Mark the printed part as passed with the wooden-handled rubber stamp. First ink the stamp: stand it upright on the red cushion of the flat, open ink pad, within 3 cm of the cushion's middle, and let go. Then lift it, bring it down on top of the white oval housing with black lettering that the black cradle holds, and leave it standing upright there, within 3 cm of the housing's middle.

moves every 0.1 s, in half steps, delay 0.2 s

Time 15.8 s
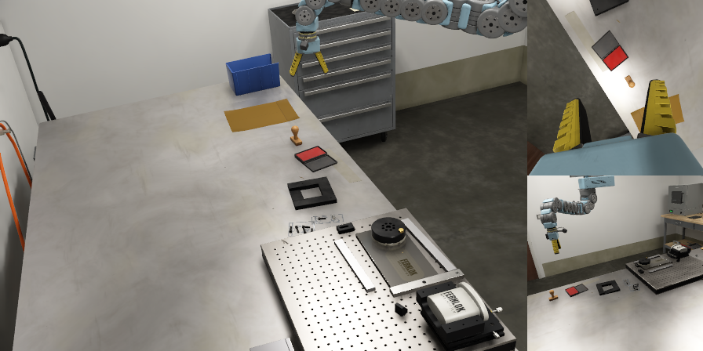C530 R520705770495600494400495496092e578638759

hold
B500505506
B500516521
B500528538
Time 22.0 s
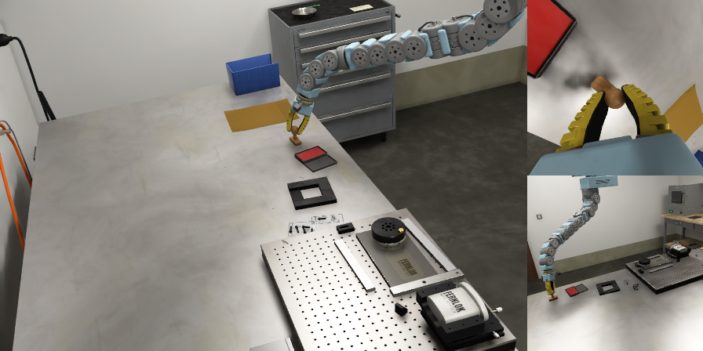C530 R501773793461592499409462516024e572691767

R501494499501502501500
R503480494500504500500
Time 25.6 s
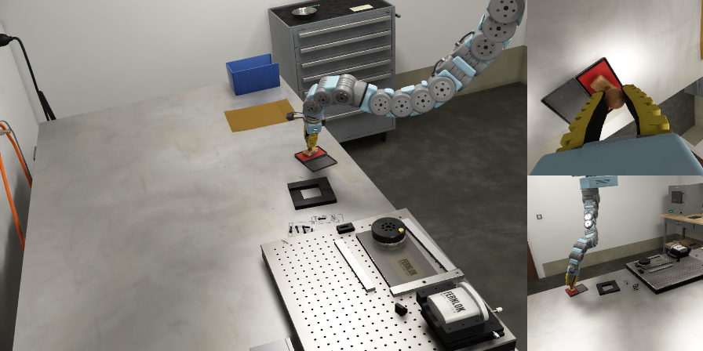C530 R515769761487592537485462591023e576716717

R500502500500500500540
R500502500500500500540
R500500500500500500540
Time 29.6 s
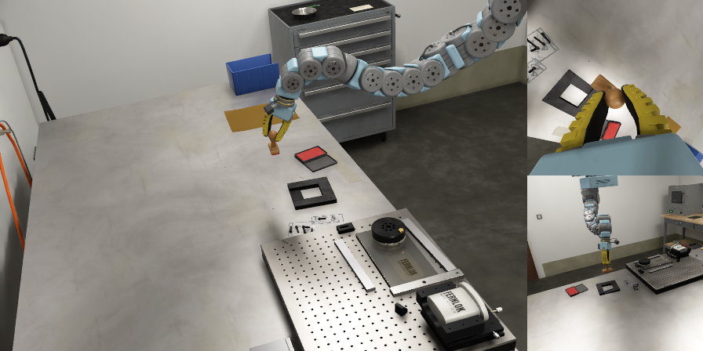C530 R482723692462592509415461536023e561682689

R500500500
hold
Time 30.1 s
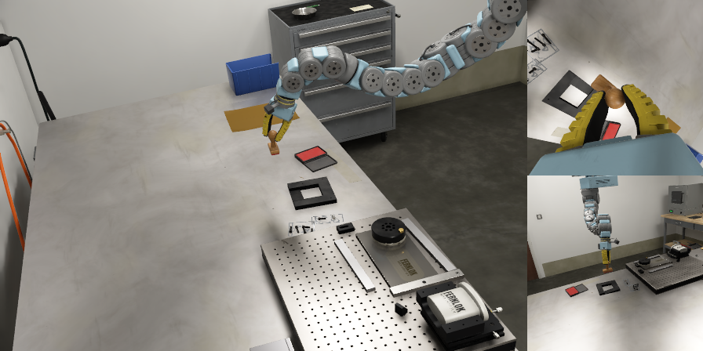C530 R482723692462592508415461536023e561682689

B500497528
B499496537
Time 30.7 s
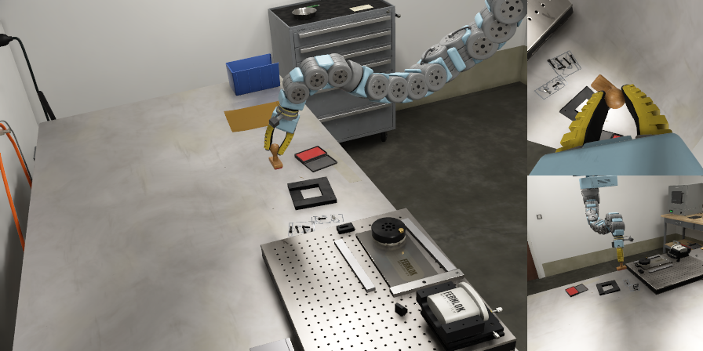C530 R484723661461592502410461522023e562682670

B497493571
B496493575
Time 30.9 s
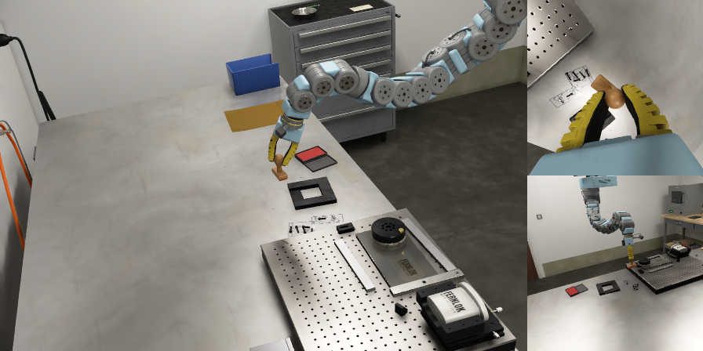C530 R488723641461592498409461513023e565682658

B496492578
B496492580
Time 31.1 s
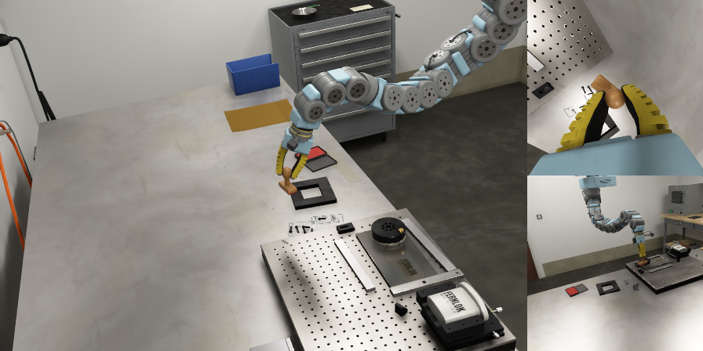C530 R493723625461592495408461505023e567682652

B495492580
B495493579
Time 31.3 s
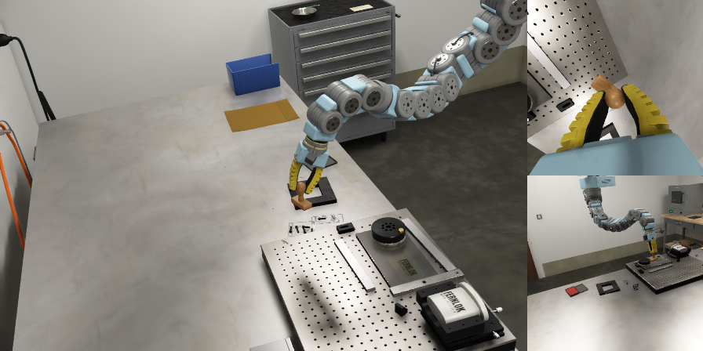C530 R505723597462592489408461491023e576682632

B494494577
B494495574
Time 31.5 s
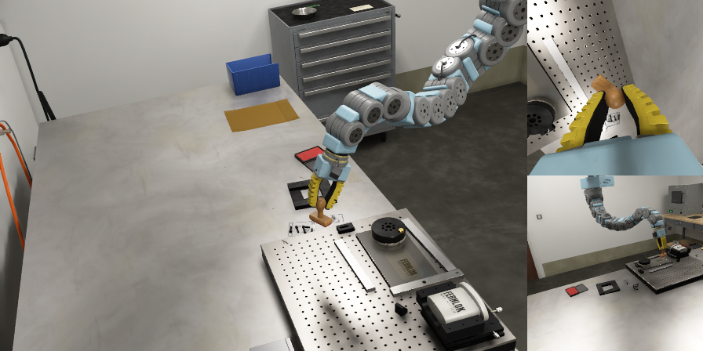C530 R518723576464592485410461480023e584682619

B495495570
B495495565
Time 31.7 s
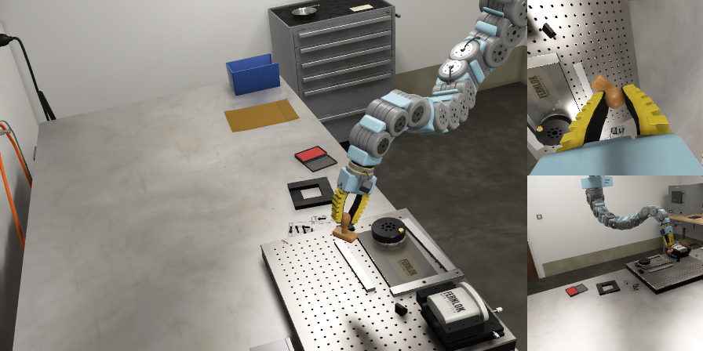C530 R529723561465592481412461472023e589682613

R500500500 B495496558
B495497551
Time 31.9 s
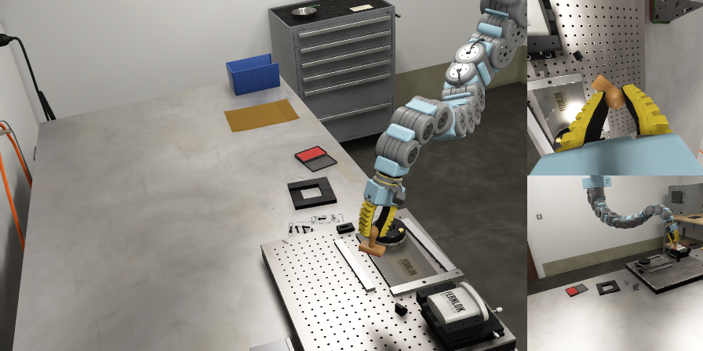C530 R547723542468592477417461461023e602682599

B496498543
B497499534
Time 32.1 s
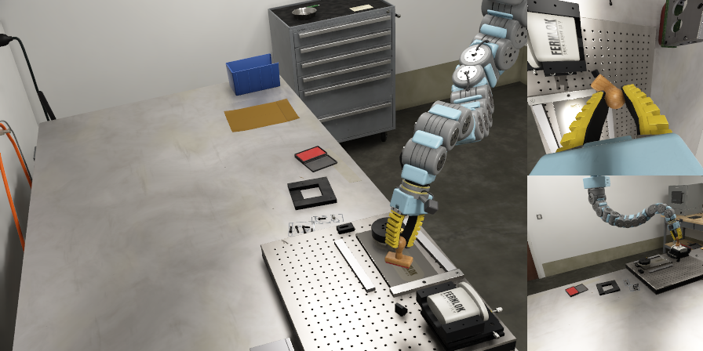C530 R560723531470592475420461454023e610682592

B498499525
B499499515
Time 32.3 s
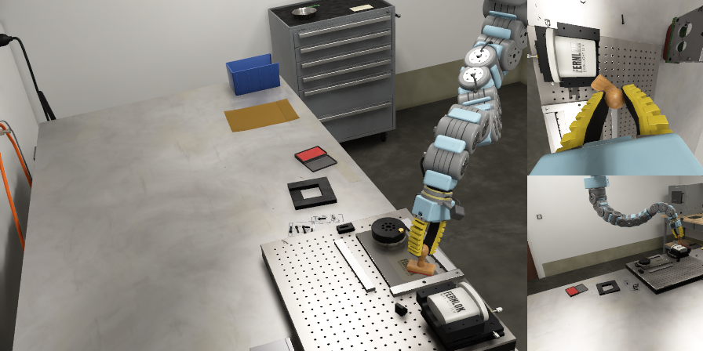C530 R567723525471592473422461451023e614682589

B500500506
hold
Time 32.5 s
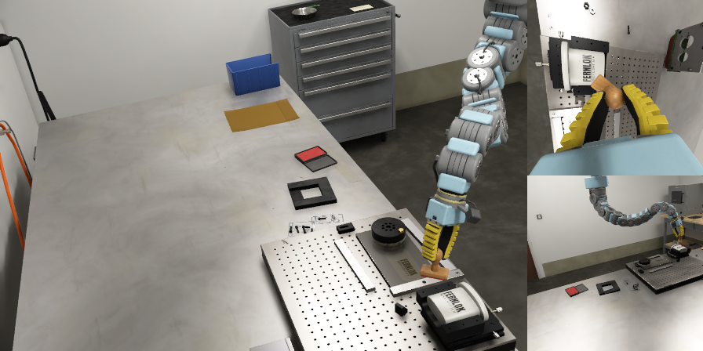C530 R573723521472592472424461448023e619682586

hold
hold
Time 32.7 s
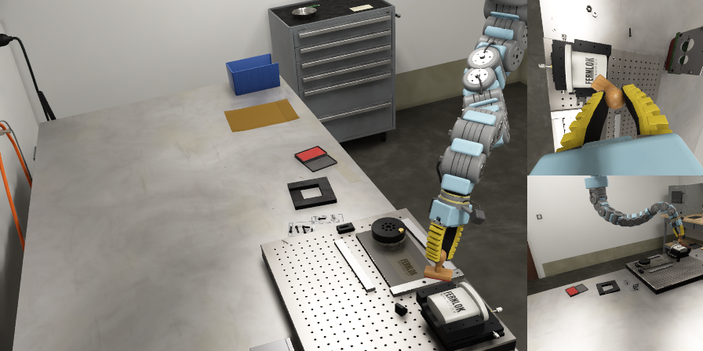C530 R574723521472592472424461448023e619682585

hold
R520524483
R537552470
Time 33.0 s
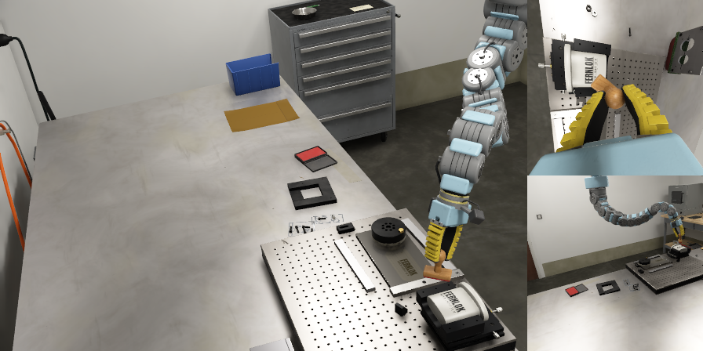C530 R573723521472592472424461448023e619682585

R537562472
R524560482
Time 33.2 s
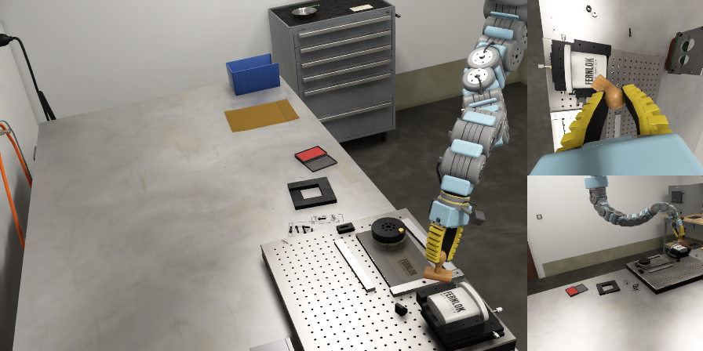C530 R575725519472592472424462448023e619683585

R513546490
R506528497
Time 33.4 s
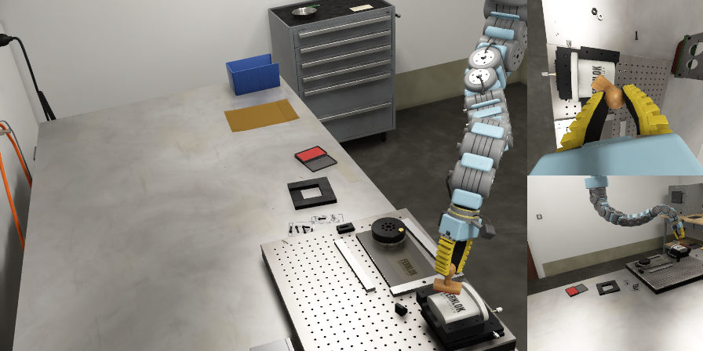C530 R579732516472592473424462447023e622685584

R501514501
R501506501
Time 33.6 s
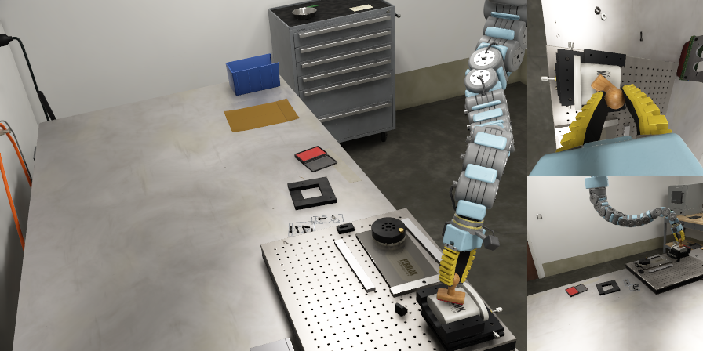C530 R580738515472592473424462447023e622688584

hold
hold
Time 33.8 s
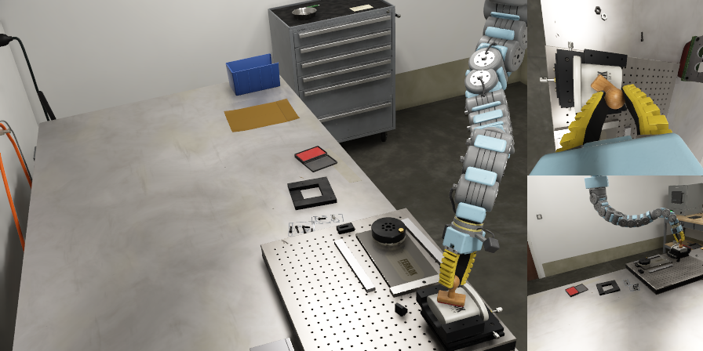C530 R580739515472592472424461448023e623689584

R501500501
hold
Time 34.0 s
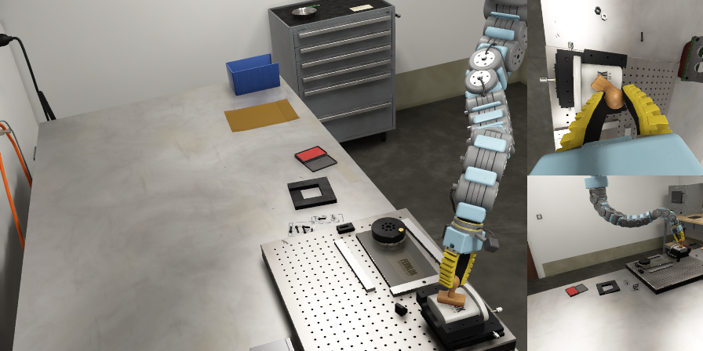C530 R580739515472592472424461448023e623689584

hold
hold
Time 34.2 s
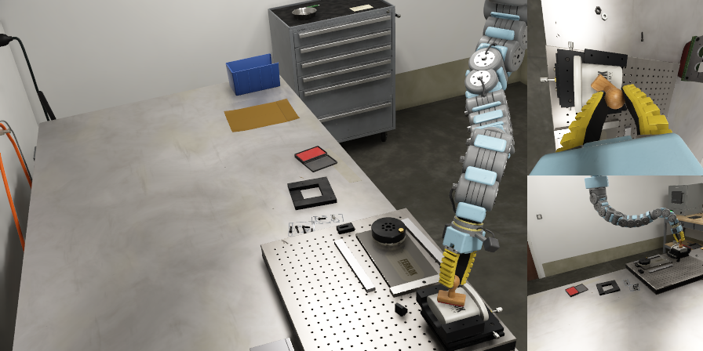C530 R580739515472592472424461448023e623689584

R500502500500500500540
R500502500500500500540
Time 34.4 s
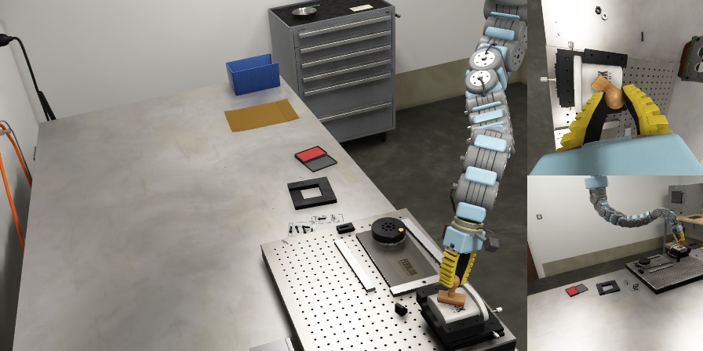C530 R580739515472592472424461448023e623689584

R500500500500500500540
R500498500500500500540
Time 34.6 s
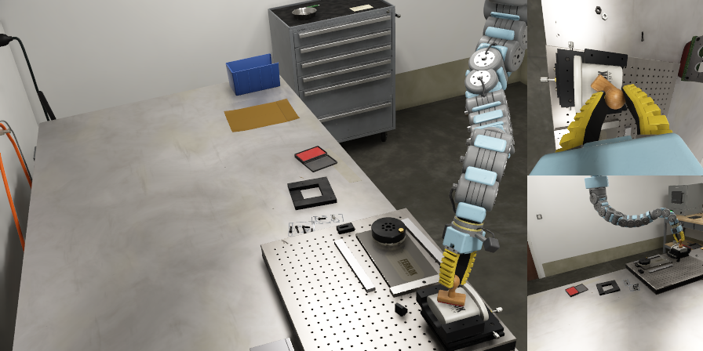C530 R580739515472592472424461448037e623689584

R500500500500500500536
hold
